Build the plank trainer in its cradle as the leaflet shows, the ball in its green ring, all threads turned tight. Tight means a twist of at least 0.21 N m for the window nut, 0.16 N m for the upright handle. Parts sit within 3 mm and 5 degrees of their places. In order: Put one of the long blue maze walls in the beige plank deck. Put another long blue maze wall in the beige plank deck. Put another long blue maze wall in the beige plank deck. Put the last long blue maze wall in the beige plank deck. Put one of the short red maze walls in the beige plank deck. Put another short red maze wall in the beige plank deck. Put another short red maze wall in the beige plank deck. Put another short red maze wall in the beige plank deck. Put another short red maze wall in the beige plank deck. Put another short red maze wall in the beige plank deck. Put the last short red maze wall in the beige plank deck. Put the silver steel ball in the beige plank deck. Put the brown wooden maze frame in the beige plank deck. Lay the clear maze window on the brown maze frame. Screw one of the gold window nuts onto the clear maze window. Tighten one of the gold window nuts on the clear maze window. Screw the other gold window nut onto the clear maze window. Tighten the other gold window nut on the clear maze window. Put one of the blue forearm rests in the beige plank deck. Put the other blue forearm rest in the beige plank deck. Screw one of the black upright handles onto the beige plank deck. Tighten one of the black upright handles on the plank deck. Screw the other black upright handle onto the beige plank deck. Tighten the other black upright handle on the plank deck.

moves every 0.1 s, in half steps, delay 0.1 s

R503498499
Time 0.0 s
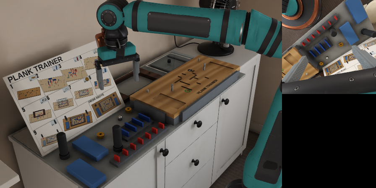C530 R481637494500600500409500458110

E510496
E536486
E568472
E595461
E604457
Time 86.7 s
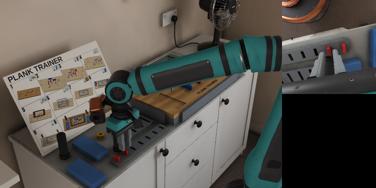C530 R483689478500600500434500424020

R501510499
R500522500
R500530500
R500528500
R503518500
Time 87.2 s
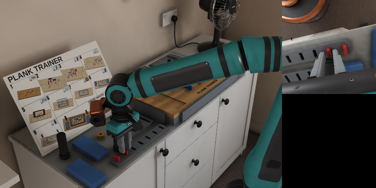C530 R483693478501600500434500425020

hold
hold
R501498499501498501480
hold
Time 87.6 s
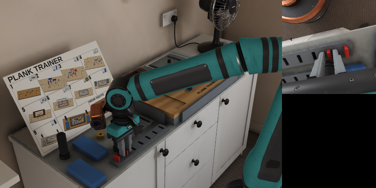C530 R483695478500600500434500425020

hold
hold
R502492499
R502468499
R503438503
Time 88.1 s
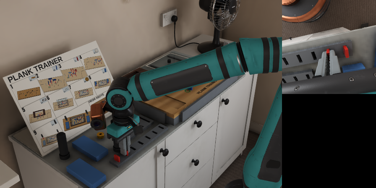C530 R483694478500600500435500424006

R513412518
R523402538
R542418564
R555446587500502500500
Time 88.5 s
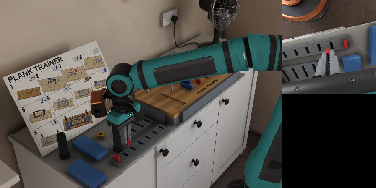C530 R485681481500600500435500424006

R563472603
R567484608
R568488611
R567490611
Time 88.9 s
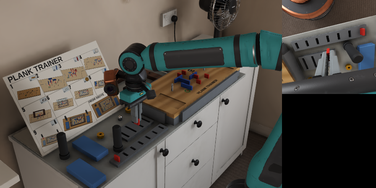C530 R495674498499600499434499424006

R567490611
R568490610
R568490611
R567490611
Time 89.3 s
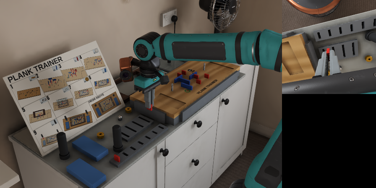C530 R507672518499600499434499424006

R567490611
R568490610
R568490610
R568490610
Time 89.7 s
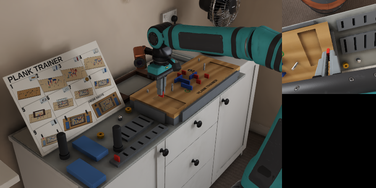C530 R519670538499600499434499424006

R567490610
R567490611
R567490610
R567490611
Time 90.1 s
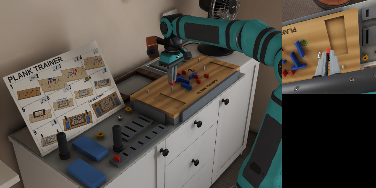C530 R532668560499600500434499424006

R567490611
R567490610
R567490611
R567492611
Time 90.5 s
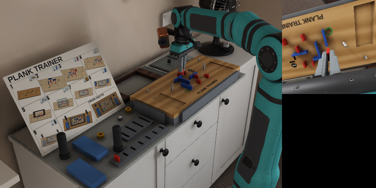C530 R542667578499600500434499425006

R567494611
R565504607
R554538590
R540570568
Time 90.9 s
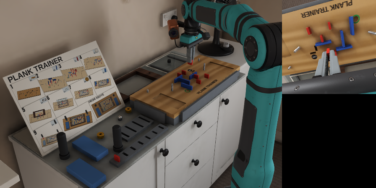C530 R554666598499600500434499425006

R522584536
R510574515
R501544502
hold
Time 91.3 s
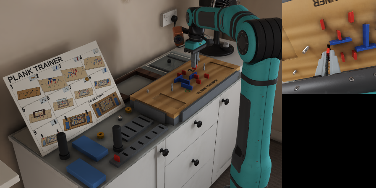C530 R559679607500600500434500424006

R499502498500500500500
hold
hold
hold
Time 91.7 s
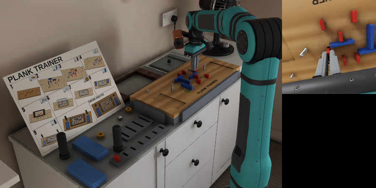C530 R559681607500600500434500424006

hold
hold
R497498497
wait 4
R503502497
R503506497
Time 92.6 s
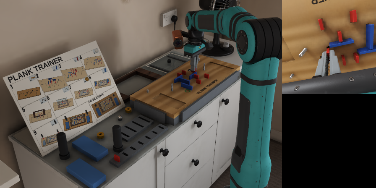C530 R559681607500600500434500424006

R503510497
R500512497
R500512497
R500512497
